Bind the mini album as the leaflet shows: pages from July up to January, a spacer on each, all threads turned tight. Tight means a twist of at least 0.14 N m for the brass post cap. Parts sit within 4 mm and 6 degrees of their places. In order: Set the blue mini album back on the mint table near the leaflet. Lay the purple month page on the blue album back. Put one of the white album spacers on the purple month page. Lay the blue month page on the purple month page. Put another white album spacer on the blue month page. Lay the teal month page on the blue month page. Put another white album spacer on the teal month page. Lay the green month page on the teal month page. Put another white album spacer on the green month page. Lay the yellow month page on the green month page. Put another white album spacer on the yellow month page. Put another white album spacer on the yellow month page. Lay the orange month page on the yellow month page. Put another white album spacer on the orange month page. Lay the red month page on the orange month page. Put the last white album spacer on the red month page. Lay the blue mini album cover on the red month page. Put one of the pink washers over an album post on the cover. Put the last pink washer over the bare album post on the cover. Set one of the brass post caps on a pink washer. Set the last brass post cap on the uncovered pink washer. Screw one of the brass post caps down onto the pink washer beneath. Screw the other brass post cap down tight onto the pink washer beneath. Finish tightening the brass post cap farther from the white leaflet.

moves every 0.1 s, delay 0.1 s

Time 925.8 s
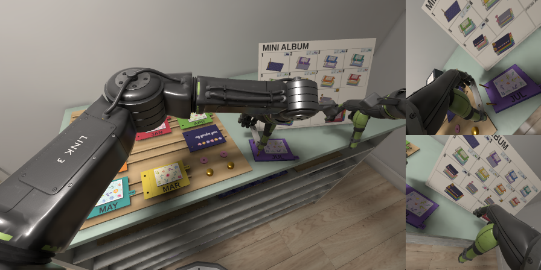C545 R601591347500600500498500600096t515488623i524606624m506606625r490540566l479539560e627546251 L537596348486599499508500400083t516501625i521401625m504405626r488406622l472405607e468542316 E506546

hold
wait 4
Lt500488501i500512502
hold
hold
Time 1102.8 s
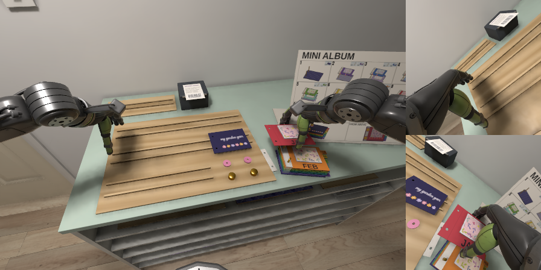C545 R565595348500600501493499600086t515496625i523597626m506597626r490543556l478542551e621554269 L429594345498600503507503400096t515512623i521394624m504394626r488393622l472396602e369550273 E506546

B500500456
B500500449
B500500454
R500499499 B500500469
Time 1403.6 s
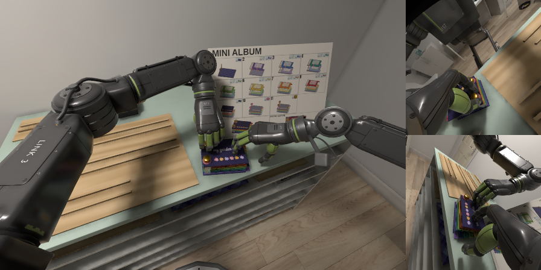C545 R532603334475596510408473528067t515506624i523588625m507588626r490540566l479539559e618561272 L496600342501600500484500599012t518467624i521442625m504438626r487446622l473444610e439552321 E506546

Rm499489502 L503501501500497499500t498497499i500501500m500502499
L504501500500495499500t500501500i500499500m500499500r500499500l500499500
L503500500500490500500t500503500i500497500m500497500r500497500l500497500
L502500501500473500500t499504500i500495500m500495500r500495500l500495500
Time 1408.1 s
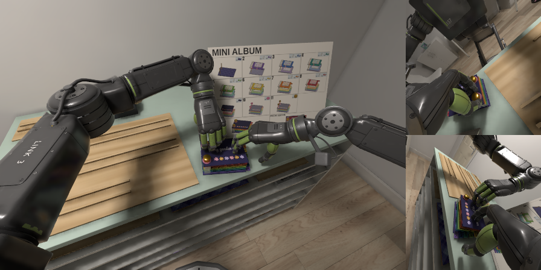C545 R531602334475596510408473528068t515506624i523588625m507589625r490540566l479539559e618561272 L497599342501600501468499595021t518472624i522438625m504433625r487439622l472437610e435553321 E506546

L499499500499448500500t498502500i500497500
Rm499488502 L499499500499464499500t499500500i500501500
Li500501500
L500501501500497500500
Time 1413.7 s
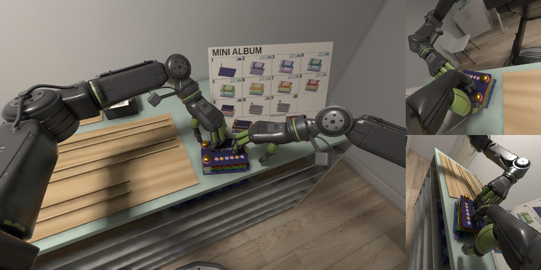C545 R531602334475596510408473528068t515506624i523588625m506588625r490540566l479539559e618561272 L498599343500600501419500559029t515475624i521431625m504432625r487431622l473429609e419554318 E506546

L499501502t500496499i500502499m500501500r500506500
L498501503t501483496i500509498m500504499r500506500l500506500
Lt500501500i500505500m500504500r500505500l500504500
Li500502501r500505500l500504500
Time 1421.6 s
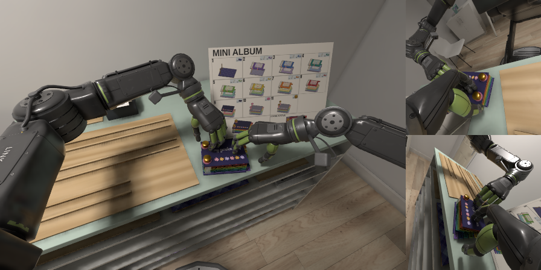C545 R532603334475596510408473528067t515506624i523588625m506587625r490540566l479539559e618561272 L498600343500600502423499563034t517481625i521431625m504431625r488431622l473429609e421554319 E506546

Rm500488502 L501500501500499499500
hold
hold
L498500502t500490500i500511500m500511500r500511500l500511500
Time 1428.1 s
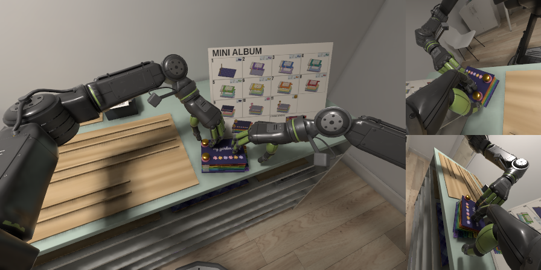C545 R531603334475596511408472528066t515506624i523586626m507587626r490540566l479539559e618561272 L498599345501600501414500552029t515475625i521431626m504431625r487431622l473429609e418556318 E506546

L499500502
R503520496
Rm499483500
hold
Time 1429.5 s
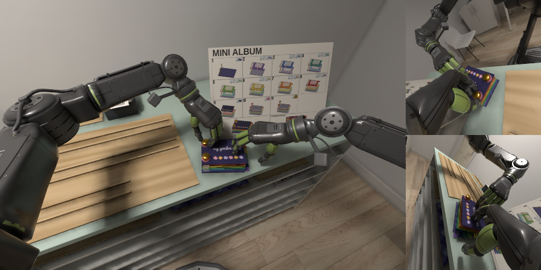C545 R531603334475596510408473528067t515506624i524587626m506588625r490540566l479539559e618561272 L498599345501600501414500552016t515469624i522434625m503441626r487443622l472439609e418556318 E506546

Lt503469488i499515495m501507496
Ri499500500 Lt503469487i499516494m500508496
Rm500484501 Lt503469486i499518494m500509496
Lt504466484i499520493m501510495
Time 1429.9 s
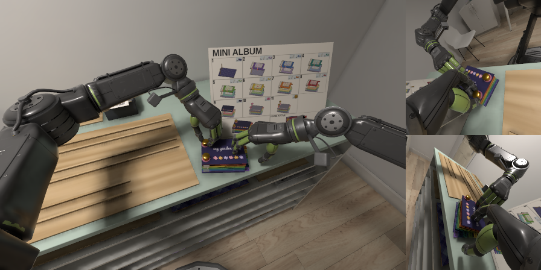C545 R531603334475596510408473528067t515506624i524588625m506588625r490540566l479539559e618561272 L498600346501600501414500552012t515465624i521435625m503441625r487444622l472441609e418556317 E506546

L501500500500502500500t505463481i499522492m501511495
L501500500500505500500t505462480i499523491
L502500499500509500500
L502500499500513500500
L502500499500517500500
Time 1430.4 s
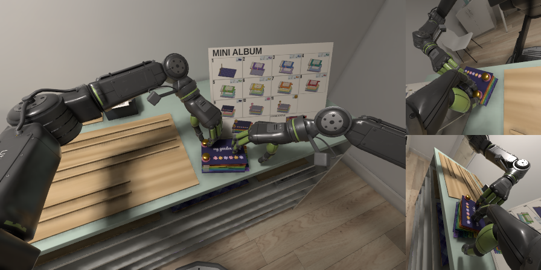C545 R531603334475596510408473528067t515506624i523588625m507588625r490540566l479539559e618561272 L498600346501600501418500557010t515464624i522435625m504443625r487444622l472441609e420556318 E506546

Ri501500500m499484501 L502500498500519500500e518497504
R503519496 L501500498500519500500i498525490m501506497
L501500497500519500500
L501500497500519500500
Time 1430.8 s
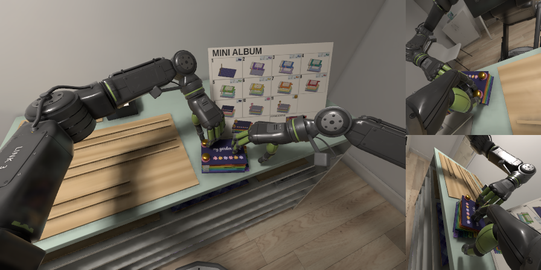C545 R531603334475596510408473528067t515506624i524588625m507588625r490540566l479539559e618561272 L498600346501600501435500576009t518464624i521434626m504446624r487444622l472441609e427555320 E506546

L501500497500516500500
Rm499484502 L500500497500511500500t499463480m500503499
L500499500500496500500
hold
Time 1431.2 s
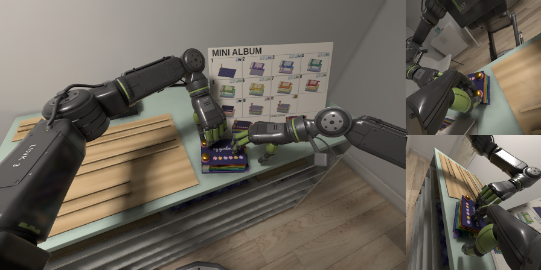C545 R531603334475596510408473528068t515506624i524588625m507588625r490540566l479539559e618561272 L498599346502600501453500588008t521464624i519434625m504447623r487444622l472441609e434555321 E506546

hold
L500500499t497464480i500527489
hold
Lt497479491i502516495m500501499
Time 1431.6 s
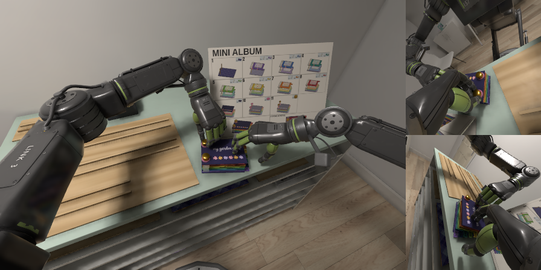C545 R531603334475596510408473528068t515506624i524588625m506588625r490540566l479539559e618561272 L498600346502600501447500585008t519463624i518433626m504446624r487444622l472441609e432556321 E506546

L501499497t501498500i504503500m500501500
Rm499484501 L502499496t501502500i503498500m500498500r500498500l500498500
L502500495t500503500i501496500m500496500r500495500l500495500
L501500496t499509499i501490500m500490500r500491499l500489500
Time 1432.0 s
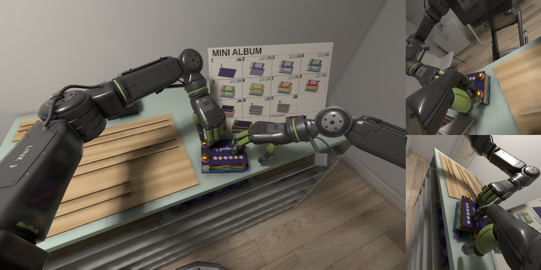C545 R531603334475596510408473528068t515506624i524588625m506588625r490540566l479539559e618561272 L498599346502600502447500585012t520467625i519433626m503446624r487444622l472441609e432556320 E506546

Rm500484500 Lt496509499i502494500m500487500r500491500l499489500
Lt495508499i502500500m501487501r500491500l500492500
Lt496503500i501505500m501493501
Lt498500500
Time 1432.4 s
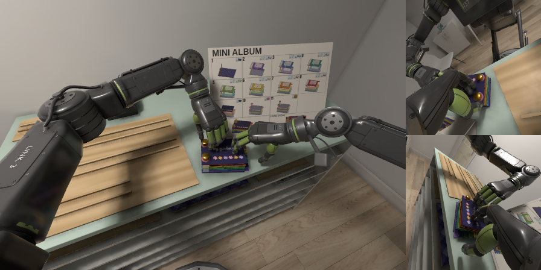C545 R531603334475596510408473528068t515506624i524588625m506588625r490540566l479539559e618561272 L499599345502600501447500585032t517477624i520426625m504433624r487433622l472430609e431556321 E506546

Lt500498501
hold
hold
hold
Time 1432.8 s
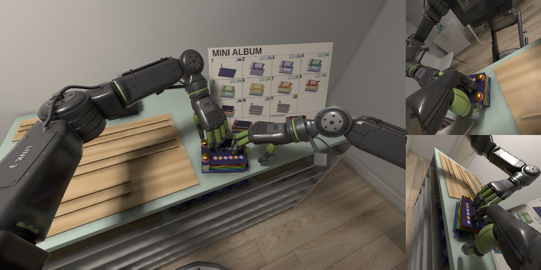C545 R531603334475596510408473528067t515506624i524588625m506588625r490540566l479539559e618561272 L499599345502600501447500585031t515476625i521430626m504431625r487430622l472429609e431556321 E506546

L500500500500499500500t500501500i500499500m500498501r500498500l500498500
L500500500500497500500
L500500500500495500500m500499500
L500499500500490500500
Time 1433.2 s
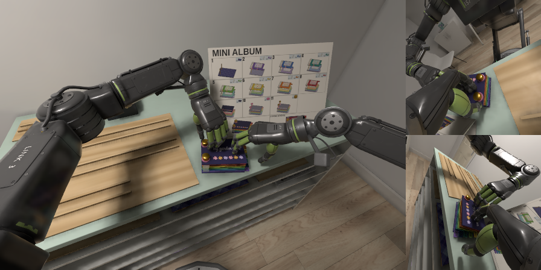C545 R531603334475596510408473528067t515506624i524588625m506588625r490540566l479539559e618561272 L499599345502600502445500583032t515477625i521430626m504429626r487429622l472427609e431556320 E506546

L500500501499474501500e475499495
L499500501499457501500
L499499500500449500500
L500498500500452500500e460491486
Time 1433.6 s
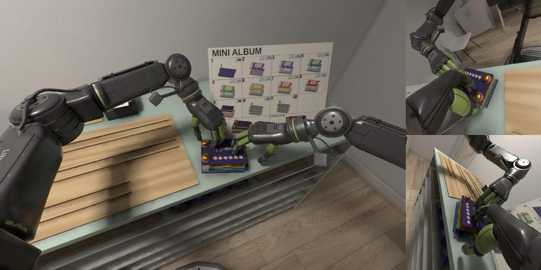C545 R531603334475596510408473528067t515506624i524588625m506588625r490540566l479539559e618561272 L498600345500600502413499549032t515477625i521430626m504429625r487428622l472427609e420556318 E506546

Rm500484501 L501493500499470500500
L501488499
L501487493499499500500
L500488485499500500500
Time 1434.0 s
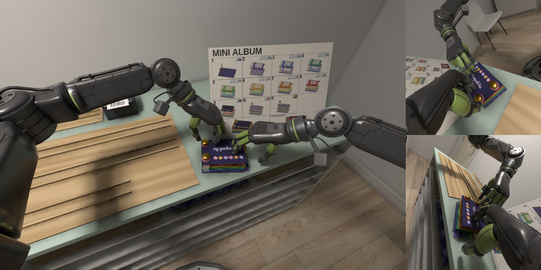C545 R531603334475596510408473528067t515506624i524588625m506588625r490540566l479539559e618561272 L499596344500600502401499515033t515477625i521430626m504429625r487428622l472427609e410552315 E506546

L499492476499500500500
L499498471499500500500
L500506476
L500513485498500500500e495502498
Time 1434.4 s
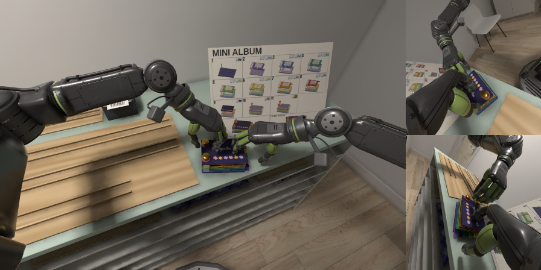C545 R531603334475596510408473528067t515506624i524588625m506588625r490540566l479539559e618561272 L498594333500600501401500515033t515477625i521430626m504429625r487428622l472427609e406551313 E506546

L500514494
L500512499
Rm500484502
L500502501
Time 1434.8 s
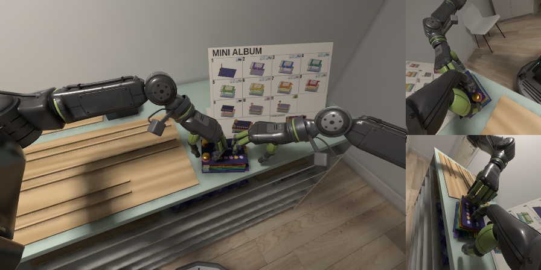C545 R531603334475596510408473528067t515506624i524588625m506588625r490540566l479539559e618561272 L498599330500600499401500515033t515477625i521430626m504429625r487428622l472427609e404552312 E506546

hold
Rm500484501
Lt500493500i500507500m500505500r500506500l500506500
L500500502t500495499i500503499m500501500
L500500504t501482496i500509498m500504499r500507500l500506500
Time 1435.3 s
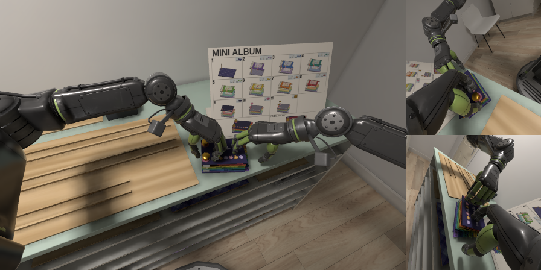C545 R531603334475596511408473528067t515506624i524588625m507588626r490540566l479539559e618561272 L498599330500600499401500515027t515474625i521432626m504432625r487431622l472429609e404552312 E506546

Lt500495500i500505500m500505500r500505500l501505500
Lt499503501i500502501m500504501r500505500l501505500
L500500501500501500500i500497501m500504501r500504500l500505500
L500500501500503501500m500505500r500503500
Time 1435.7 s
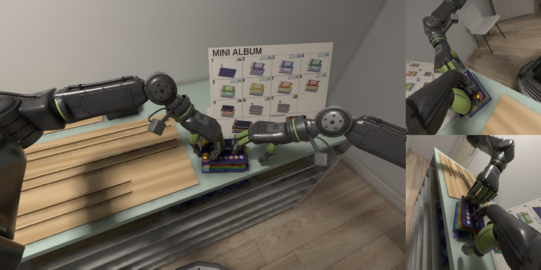C545 R531602334475596511408473528067t515506624i524588625m507588625r490540566l479539559e618561272 L498599331500600499401500515020t515471625i521436626m504436626r487438622l473436609e405553312 E506546

L500500501500507500500t501486496i500508497m500503498r500503500l500503500
Rm499485500 L501500501500513500500t503470489i500518495m500506497r500501500l501500500
L501500501500524500500t505460481i499524492m500508496r500502500l500501500
L501500501500534500500t504465483i499522492
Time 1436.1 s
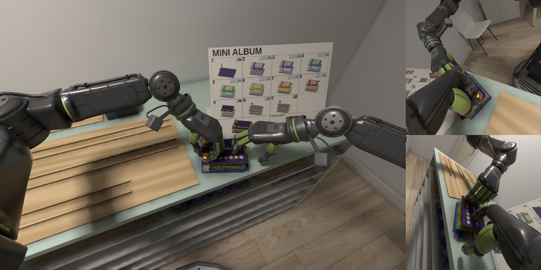C545 R531603334475596511408473528067t515506624i524588625m506587625r490540566l479539559e619561272 L498599331499600499405499530014t515467623i521437625m504440624r487441622l473439609e407554313 E506546

L502500500500539499500t504467484i499523491m500508497r500502500l500502500e531505512
L503500499500539499500t503471487i499523491
Rm500486501 L502501499500540500500t503474489i498520493m501506497
L502501498500540500500t503478491i497517494m501504498e537499509
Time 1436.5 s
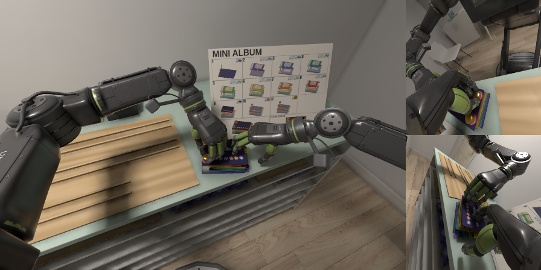C545 R531603334475596510408473528067t515506624i524588625m506587625r490540566l479539559e618561272 L498600331499600500436500577012t515465623i522436626m504441624r487443622l473441609e419557318 E506546

L502501498500540500500t502481493i499516495m501502499
Rm500486502 L501501498500538500500t501482494i499514496m500501500
Ri499499500 L500501498500524500500t500483494
L500501499500509500500t500484494m501500500
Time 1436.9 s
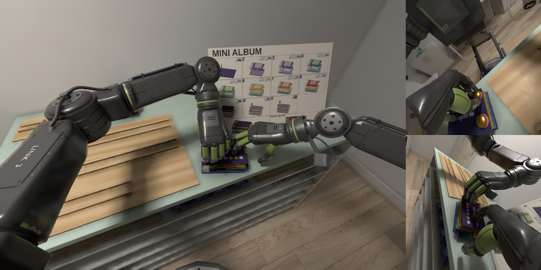C545 R531603334475596510408473528067t515506624i524588625m507588625r490540566l479539559e618561272 L499599331499600500486500599013t516467624i521437626m504441624r487443622l473441609e434556321 E506546

Lt499484495i499512496m500499500
Lt499485495
Lt499484495i499513496
Lt500482494m500501500
L500500501t500481494
hold
L500500500i500514495
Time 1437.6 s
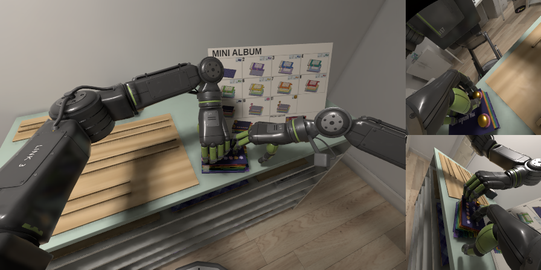C545 R531603334475596510408473528067t515506624i523587625m507588625r490540566l479539559e618561272 L499599331499600500489500599014t516467624i520436626m504440624r487443622l473441609e436556321 E506546

hold
Rm499485501 Lt499485495i500512496
L500501500500499500500t500493498i499505499m500501500
L500501499500498500500t500501500i499499500m500499500r500499500l500499500
L500501499500496501500t500503500i499497500m500497500r500497500l500497500
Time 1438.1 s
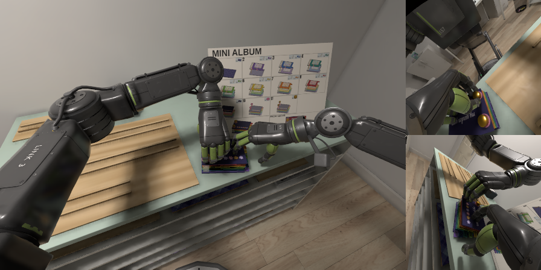C545 R531603334475596510408473528067t515506624i523587625m506588625r490540566l479539559e618561272 L499599331499600500488500599015t516468624i521436626m504440624r487443622l473441609e436556321 E506546

L500501500500493501500t500504500i500495500m500494500r500495500l500495500
Ri501500500 L500501501500477500500t500506500i500494500m500493501r500491500l500489500
L499500501500458500500i500497500m500494501r500490500e462504494
L498500501499447501500t500503500r500493500
